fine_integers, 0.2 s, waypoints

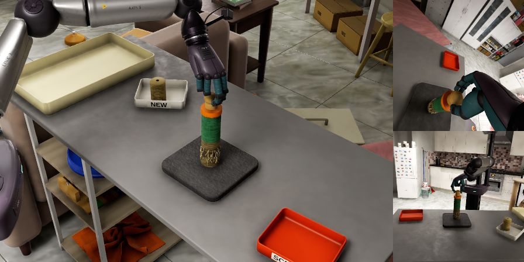R 648 121 245, 0 1 -100, 24 -97 -1, 32, tips 14 22 125, 23 69 125, 6 70 126, -10 41 66, -21 39 60. Base. Camera 371 -842 889, 19 78 -60, 97 -24 0
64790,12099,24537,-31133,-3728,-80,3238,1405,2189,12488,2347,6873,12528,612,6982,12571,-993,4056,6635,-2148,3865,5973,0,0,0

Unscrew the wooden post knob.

64606,12164,24458,-31199,-3735,37,1884,1605,2989,12188,2347,7073,12428,612,6982,12371,-993,4056,6335,-2148,3965,5773,-3,9,-1
